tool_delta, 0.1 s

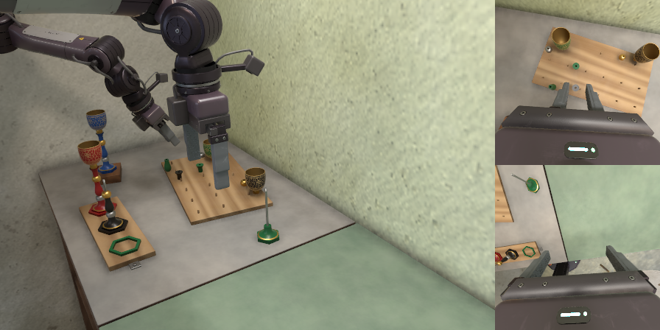R -81 295 652, 0 100 0, 43 0 -90, 110. L -235 449 1183, 43 86 28, 55 0 -84, 32. Base. Camera 1406, -3 42 91, 100 6 0

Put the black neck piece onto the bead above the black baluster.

R500500500 L491496534498501503500 B500500500
